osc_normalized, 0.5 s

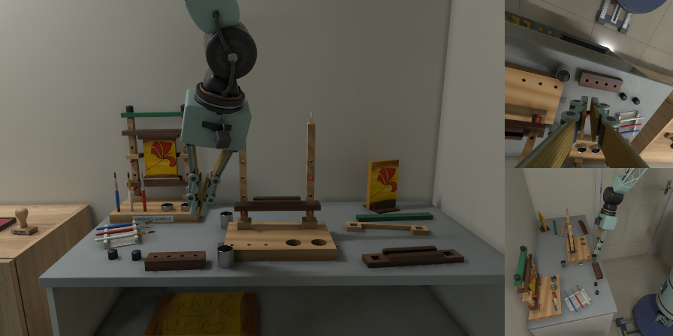R 615 156 149, 7 39 -92, -78 59 19, 6. Base. Camera 133 -440 402, 72 65 -23, 67 -74 -2

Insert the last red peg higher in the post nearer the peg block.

[0.201, -0.108, 0.038, 0.419, -0.244, -0.253, 1.00, 0.000, 0.000, 0.000]
